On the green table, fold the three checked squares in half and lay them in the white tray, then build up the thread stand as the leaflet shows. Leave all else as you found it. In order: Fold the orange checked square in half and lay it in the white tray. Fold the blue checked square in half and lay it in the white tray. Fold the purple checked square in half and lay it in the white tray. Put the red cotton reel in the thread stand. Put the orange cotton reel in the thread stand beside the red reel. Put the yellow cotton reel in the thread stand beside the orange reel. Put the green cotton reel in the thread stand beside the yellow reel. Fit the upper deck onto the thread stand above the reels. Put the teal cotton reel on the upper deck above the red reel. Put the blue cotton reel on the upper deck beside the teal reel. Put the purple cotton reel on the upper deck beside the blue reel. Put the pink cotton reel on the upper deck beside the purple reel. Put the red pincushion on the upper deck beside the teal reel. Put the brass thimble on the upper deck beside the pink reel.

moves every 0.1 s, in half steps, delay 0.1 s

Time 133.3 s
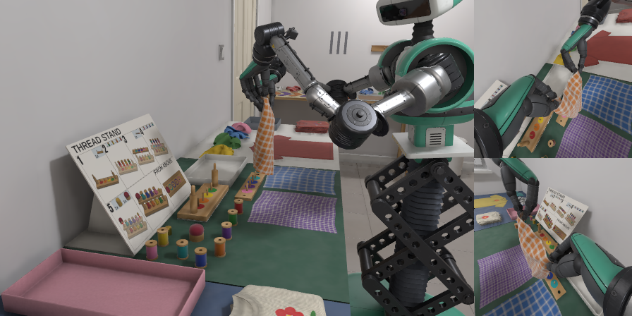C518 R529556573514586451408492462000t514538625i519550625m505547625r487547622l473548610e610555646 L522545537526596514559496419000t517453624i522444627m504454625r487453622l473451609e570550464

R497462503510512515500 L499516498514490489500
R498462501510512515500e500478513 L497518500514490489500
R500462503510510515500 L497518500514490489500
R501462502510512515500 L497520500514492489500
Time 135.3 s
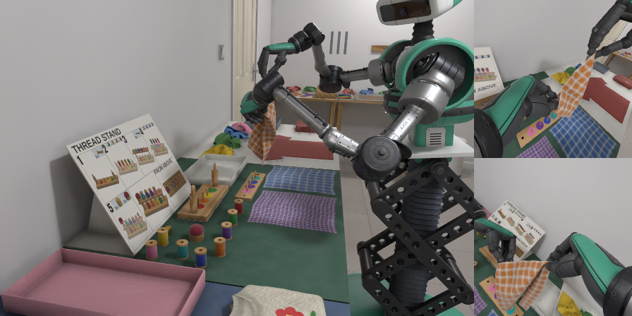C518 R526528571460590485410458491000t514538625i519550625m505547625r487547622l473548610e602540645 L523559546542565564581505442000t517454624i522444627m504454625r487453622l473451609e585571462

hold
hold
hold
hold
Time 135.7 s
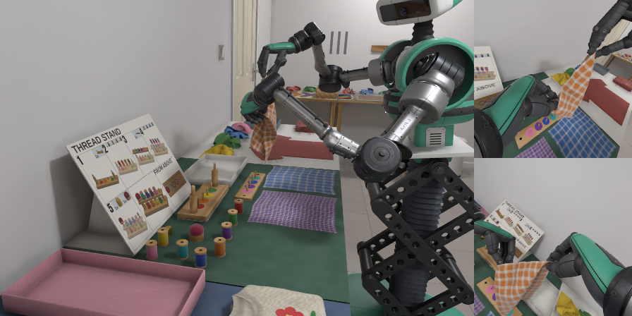C518 R526528571459590486410458492000t514538625i519550625m505547625r487547622l473548610e602540645 L523559546541564565582505443000t517454624i522444627m504454625r487453622l473451609e585571462

hold
hold
hold
hold
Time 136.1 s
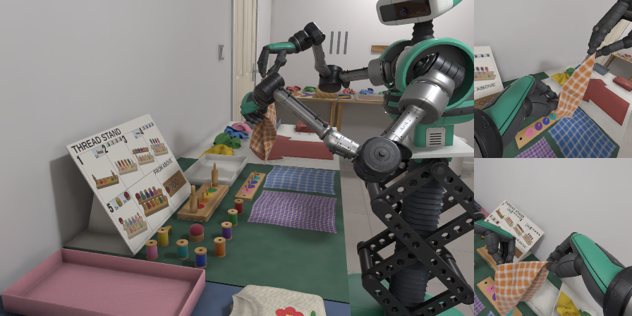C518 R526528571459590486410458491000t514538625i519550625m505547625r487547622l473548610e602540645 L523559546541564565582505443000t517454624i522444627m504454625r487453622l473451609e585571462

hold
hold
hold
hold
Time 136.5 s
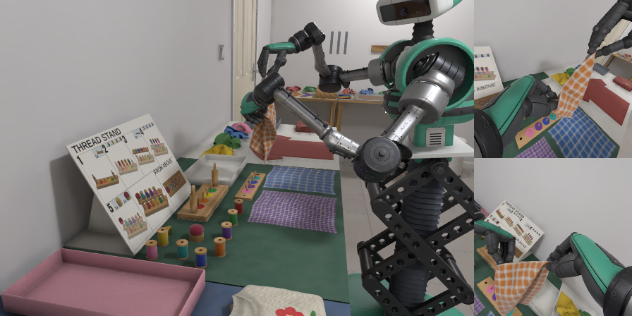C518 R526528571459590486410458491000t514538625i519550625m505547625r487547622l473548610e602540645 L523559546541564565582505443000t517454624i522444627m504454625r487453622l473451609e585571462

hold
hold
hold
hold
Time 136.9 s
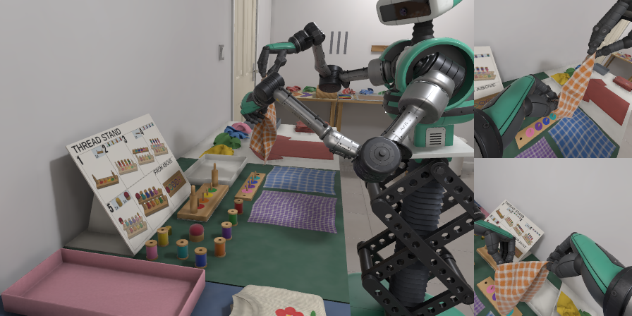C518 R526528571459590486410458491000t514538625i519550625m505547625r487547622l473548610e602540645 L523559546541564565582505443000t517454624i522444627m504454625r487453622l473451609e585571462

hold
Lt500491495i499509496m501500498r500497500l499497501
Lt499506499i499498498m500489500r500489500l498489502
Lt498519501i499488499m500482501r500480500l499479501
Lt498522502i499486500m500479502r500485500l500480500
Lt499519501i500488500m500484500r501491499l501488499
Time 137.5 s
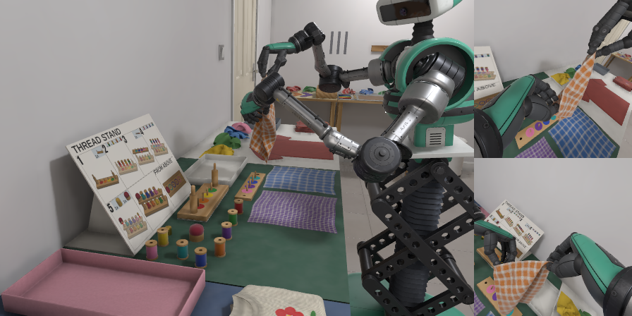C518 R526528571459590486410458491000t514538625i519550625m505547625r487547622l473548610e602540645 L523559546541564565582505443010t516464624i521438625m504441625r487439622l471436610e585571462

Lt500508500i500495500m500492500r501494500l501495499
Lr500495500
hold
hold
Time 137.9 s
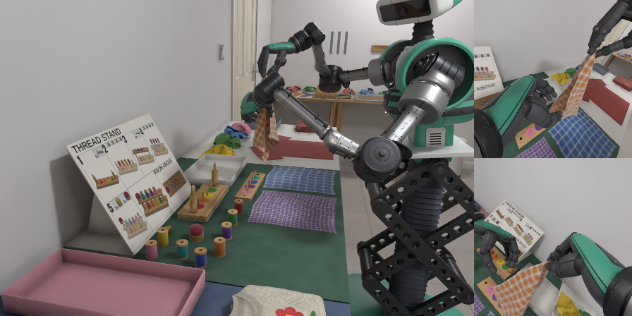C518 R526528571459590486410458491000t514538625i519550625m505547625r487547622l473548610e602540645 L523559546541564565582505443032t515477624i521430625m504430626r488430622l472428609e585571462

hold
hold
hold
L500500490
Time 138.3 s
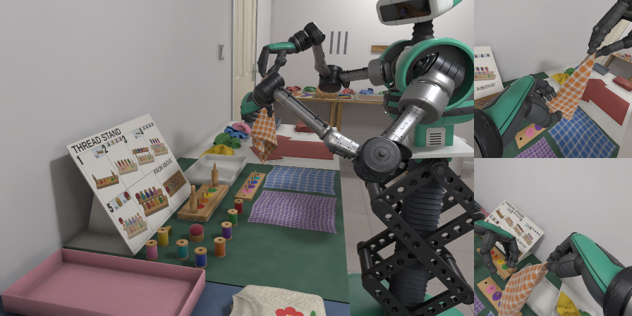C518 R526528571459590486410458491000t514538625i519550625m505547625r487547622l473548610e602540645 L523559546541564565582505443032t515477624i521430625m504429626r487430622l472428609e585571462

L499500477
L498502463
L499504454
L500508459500498500500
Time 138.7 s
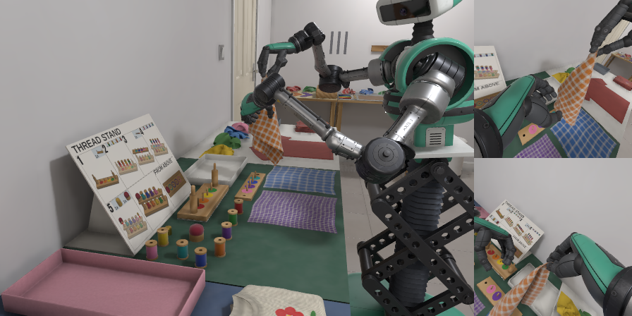C518 R526528571459590486410458491000t514538625i519550625m505547625r487547622l473548610e602540645 L522559541541564565582505443032t515477624i521430625m504429626r487430622l472428609e586571460

L500510469500496500500
L501518479500492500500
L502526483500490500500
L504538486500488500500
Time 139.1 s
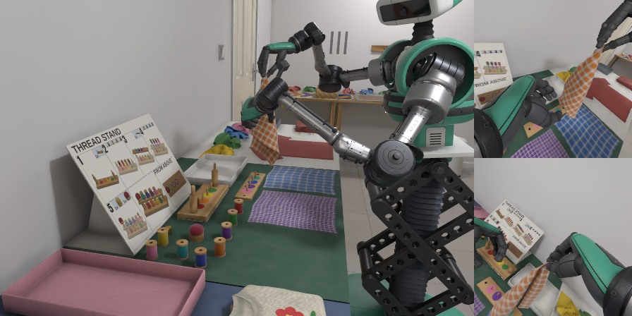C518 R526528571459590486410458491000t514538625i519550625m505547625r487547622l473548610e602540645 L522562535538564566584506446032t515477624i521430625m504429626r487430622l472428609e590571456

L504546489500488500500
L504556492500486500500
L503558495500488500500
L503552497500490500500
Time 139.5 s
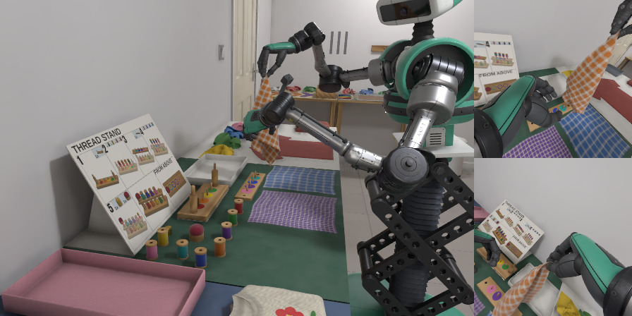C518 R526528571459590486410458491000t514538625i519550625m505547625r487547622l473548610e602540645 L523572533532564570589506454032t515477624i521430625m504429626r487430622l472428609e597575454

L502536499500494500500
L500520500500496500500
hold
hold
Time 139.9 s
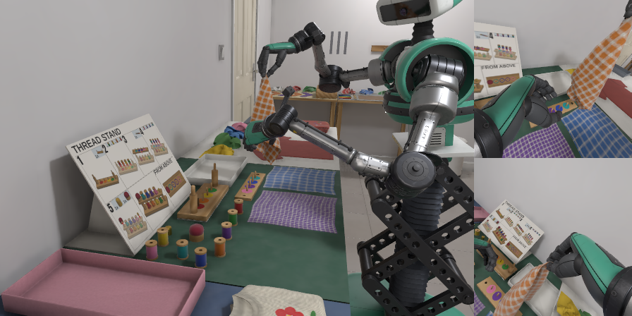C518 R526528571459590486410458491000t514538625i519550625m505547625r487547622l473548610e602540645 L523579533530564571590506457032t515477624i521430625m504430626r487430622l472428609e602577453

hold
hold
hold
hold
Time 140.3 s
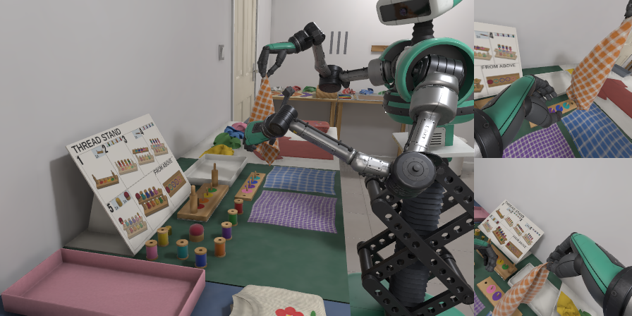C518 R526528571459590486410458491000t514538625i519550625m505547625r487547622l473548610e602540645 L523579533529564571590506457032t515477624i521430625m504430626r487430622l472428609e602578453

hold
hold
hold
hold
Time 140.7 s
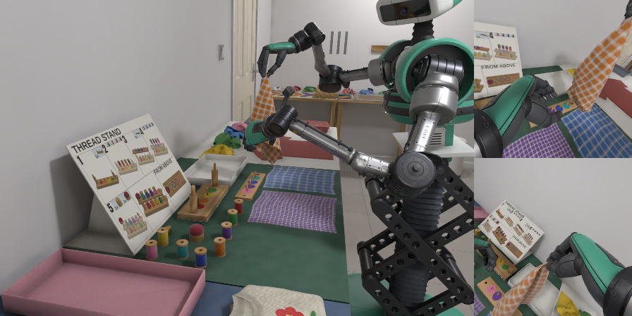C518 R526528571459590486410458491000t514538625i519550625m505547625r487547622l473548610e602540645 L523579533530564571590506457032t515477624i521430625m504430626r487430622l472428609e602578453

hold
hold
hold
hold
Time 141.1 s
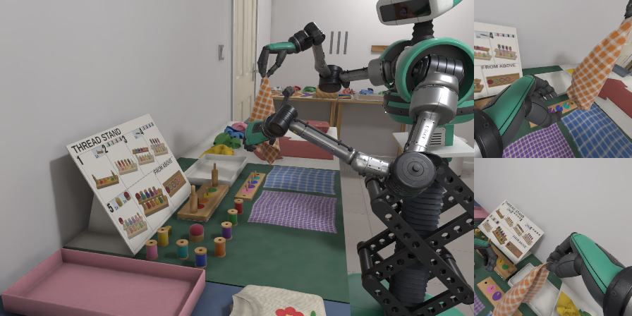C518 R526528571459590486410458491000t514538625i519550625m505547625r487547622l473548610e602540645 L523579533530564571590506457032t515477624i521430625m504430626r487430622l472428609e602578453

hold
hold
hold
hold
hold
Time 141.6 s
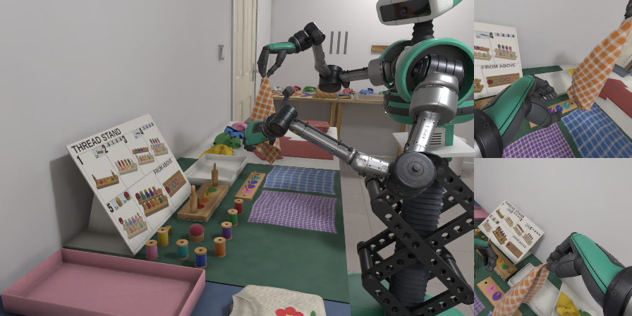C518 R526528571459590486410458491000t514538625i519550625m505547625r487547622l473548610e602540645 L523579533530564571590505457032t515477624i521430625m504430626r487430622l472428609e602578453

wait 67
R500498500502496499500
R500498500502494499500
R501498502502490499500
R501500502502486499500
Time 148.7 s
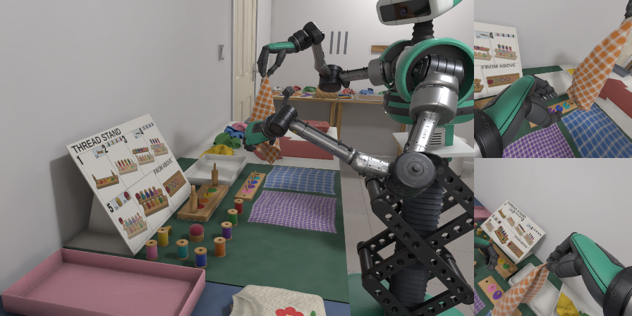C518 R526528571460591486410459489000t514538625i519550625m505547625r487547622l473548610e602539645 L523579533530564571590506457032t515477624i521430625m504430626r487430622l472428609e602578453

R501500502502482496500
R500498503503480495500
R498498501505476493500
R500498500505474493500
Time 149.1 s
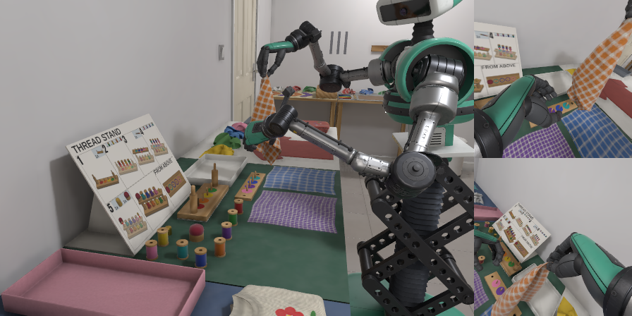C518 R526528571465592483411462476000t514538625i519550625m505547625r487547622l473548610e603539646 L523579533530564571590506457032t515477624i521430625m504430626r487430622l472428609e602578453

R501498502503474495500
R500498503503476495500
R500500503503474495500
R498498501505474493500
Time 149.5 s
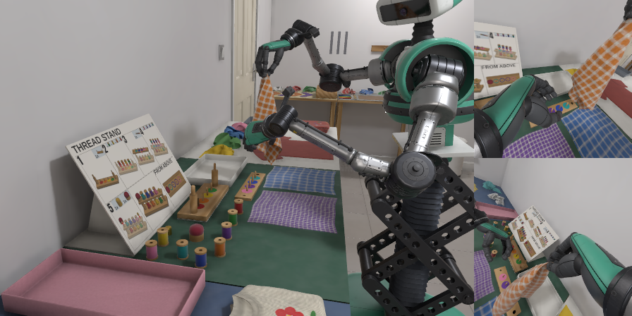C518 R526528572472594480415466460000t514538625i519550625m505547625r487547622l473548610e603539647 L523579533529564571590506457032t515477624i521430625m504430626r487430622l472428609e602578453

R500498500505474493500
R500498500505474493500
R501500502503474495500
R501500502503474495500
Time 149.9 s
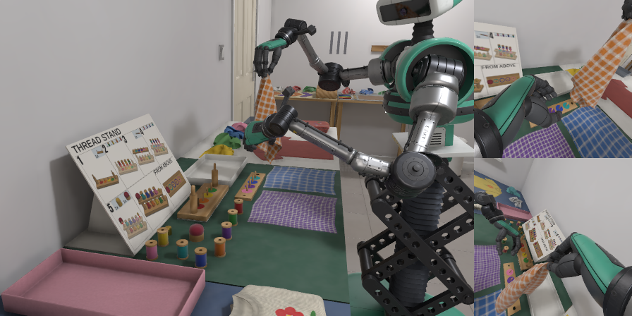C518 R526528572480596479423472443000t514538625i519550625m505547625r487547622l473548610e602538646 L523579533529564571590506457032t515477624i521430625m504430626r487430622l472428609e602578453

R500498500503476495500
R498498501505476493500
R500498500506474495500m500495497
R500500500506474495500e487484487
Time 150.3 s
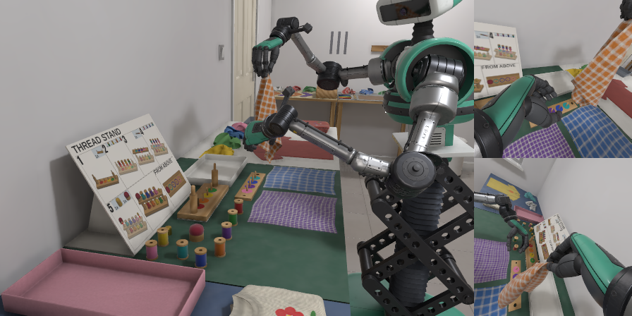C518 R526528572488597479433477430000t514538625i519550625m505547626r487547622l473548610e600536644 L523579533529564571590506457032t515477624i521430625m504430626r487430622l472428609e602578453

R500500500505474493500
R500500500505476493500
R500498500503476495500
R500498500503478495500
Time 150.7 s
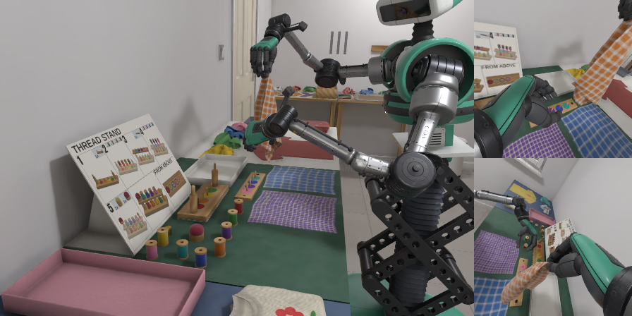C518 R527528572495598481445482418000t513539625i519550625m504548626r487547622l473548610e597534640 L523579533530564571590505457032t515477624i521430625m504430626r487430622l472428609e602578453

R500498500503480495500
R500500500505484496500
R500500500503488497500
R500500500502492499500
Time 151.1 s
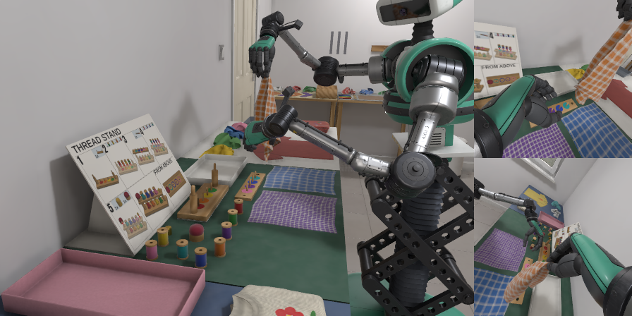C518 R527528572501599484456486411000t513539625i519550625m504548626r487547622l473548610e595531637 L523579533529564571590506457032t515477624i521430625m504430626r487430622l472428609e602578453

hold
R501498502
hold
hold
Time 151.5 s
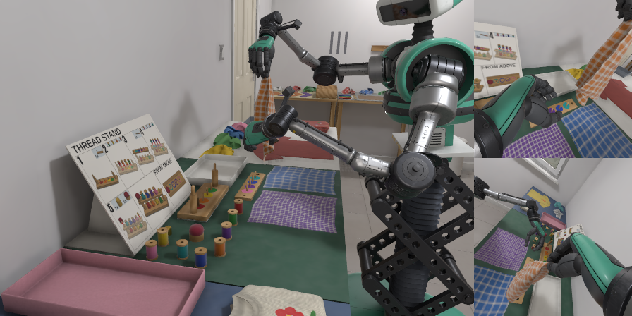C518 R527528572502599484459486410000t513539625i519550625m504548626r487547622l473548610e594531636 L523579533530564571590505457032t515477624i521430625m504430626r487430622l472428609e602578453

hold
hold
hold
hold
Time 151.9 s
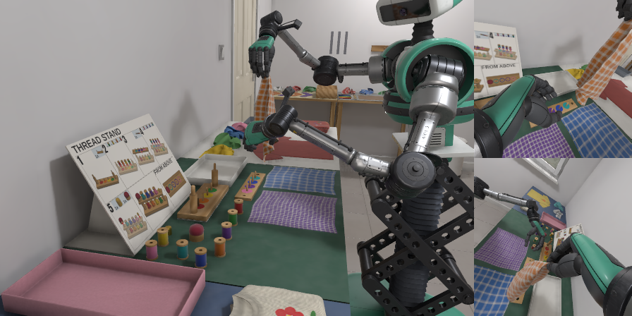C518 R527528572502599484458486410000t513539625i519550625m504548626r487547622l473548610e594531636 L523579533530564571590505457032t515477624i521430625m504430626r487430622l472428609e602578453

hold
hold
hold
hold
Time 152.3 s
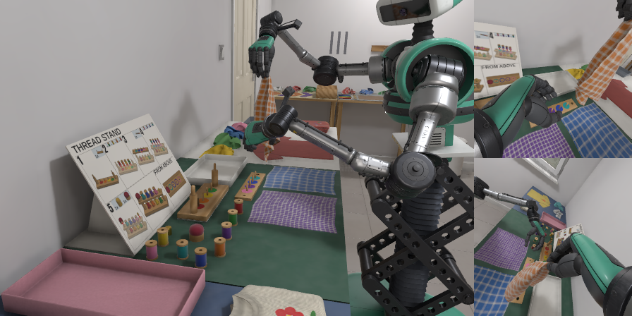C518 R527528572502599484458486410000t513539625i519550625m504548626r487547622l473548610e594531636 L523579533530564571590505457032t515477624i521430625m504430626r487430622l472428609e602578453

hold
hold
hold
hold
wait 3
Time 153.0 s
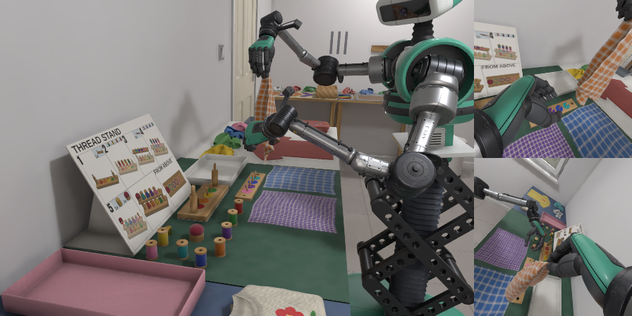C518 R527528572502599484458486410000t513539625i519550625m504548626r487547622l473548610e594531636 L523579533530564571590505457032t515477624i521430625m504430626r487430622l472428609e602578453

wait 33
L499498506502504499500
L497496513505508496500
L495494522506514492500
L493494529510520490500
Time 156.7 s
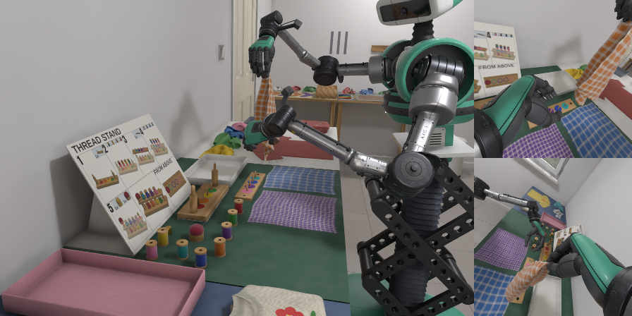C518 R527528572502599484458486410000t513539625i519550625m504548626r487547622l473548610e594531636 L523578534532563571589505455032t515477624i521430625m504430626r487430622l472428609e601578455

L491494533510522490500
L491494533510524490500r500499500l500499500
L492492535510524490500
L492490535511522488500
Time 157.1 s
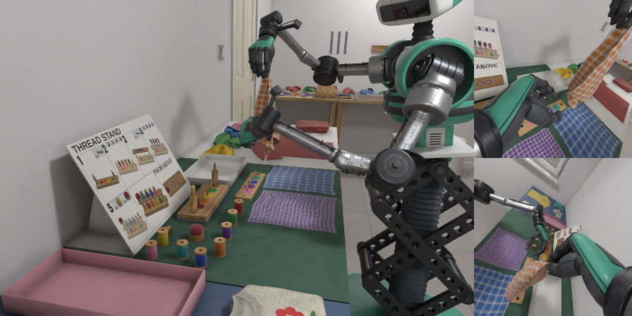C518 R527528572502599484458486410000t513539625i519550625m504548626r487547622l473548610e594531636 L522577540547555569582502443032t515477624i521430625m504430626r487429622l472428609e593577461

L494492533510522487500
L494494533508522488500t500501500i500499500
L492492535510522490500
L492492535510522490500
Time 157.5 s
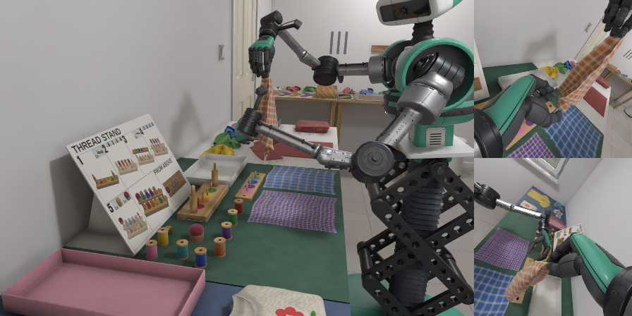C518 R527528572502599484458486410000t513539625i519550625m504548626r487547622l473548610e594531636 L521575547562546564572500430032t515477624i521430625m504430626r487429622l472427609e584575471

L494494528508518491500
L498496520505512493500
L499496508
L500498503500502500500
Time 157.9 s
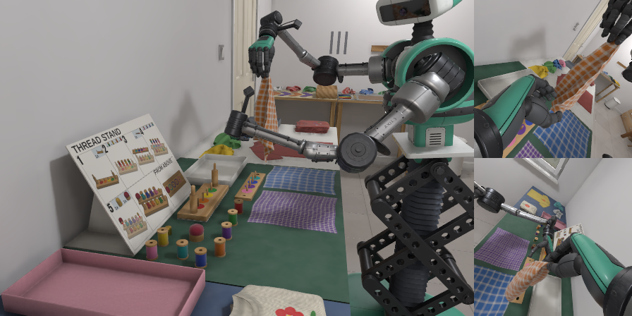C518 R527528572502599484458486410000t513539625i519550625m504548626r487547622l473548610e594531636 L520574552572538558562500422033t515477624i521429625m504430626r487429622l472427609e578571479

hold
hold
hold
hold
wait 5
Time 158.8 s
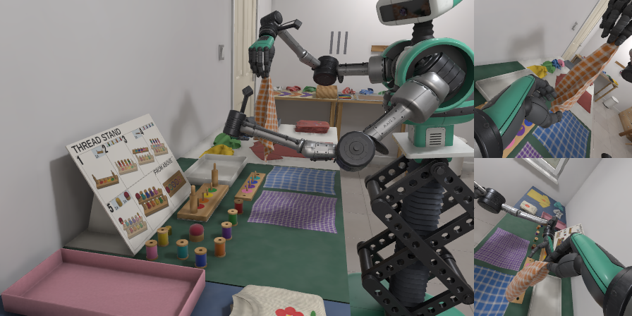C518 R527528572502599484458486410000t513539625i519550625m504548626r487547622l473548610e594531636 L520574553573538557562500421033t515477624i521429625m504430626r487429622l472427609e577571479

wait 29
L507502505
L513506510
L521510516
L522512518
L525512518
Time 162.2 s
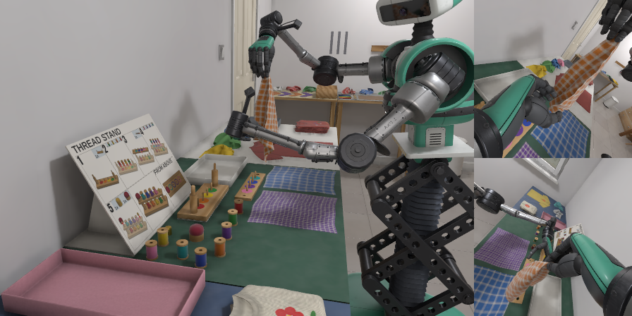C518 R527528572502599484458486410000t513539625i519550625m504548626r487547622l473548610e594531636 L522575554573538557562500421033t515477624i521429625m504430626r487429622l472427609e579572479

L525512518
L522510518502500499500
L517508515
hold
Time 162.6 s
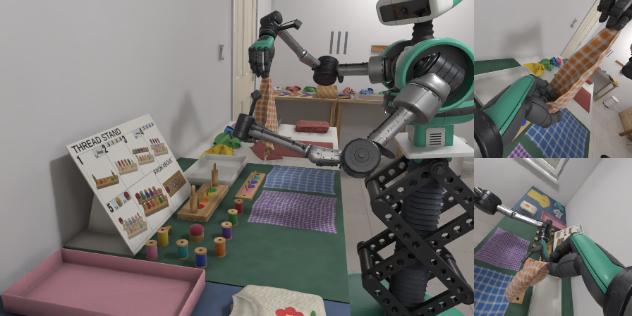C518 R527528572502599484458486410000t513539625i519550625m504548626r487547622l473548610e594531636 L527577558573538557562500421033t515477624i521429625m504430626r487429622l472427609e582576479

L504500502
hold
hold
hold
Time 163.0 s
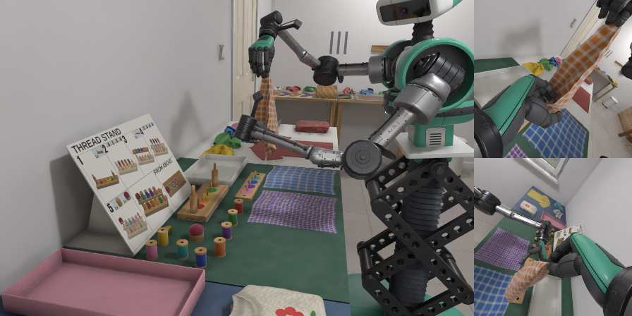C518 R527528572502599484458486410000t513539625i519550625m504548626r487547622l473548610e594531636 L528578559573537557562500421033t515477624i521429625m504430626r487429622l472427609e583576479

hold
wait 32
L500498497t500495500i500505500m500506500r500505500l500505500
L499498496498500501500
L499498496i500506500m500506499r500505500l500505500
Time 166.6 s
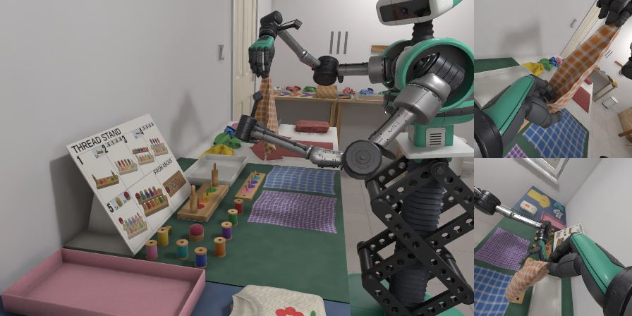C518 R527528572502599484458486410000t513539625i519550625m504548626r487547622l473548610e594531636 L528578559573537557562500421031t515477624i521430626m504431626r487430622l472428609e583576479

Lt500496500i500506500m500506499r500506500l500505500
Lt500496500i500506500m500506500r500505500l500505500
Li500506500r500506500l500506500
Lt500496500i500506500m500505500r500506500l501506500
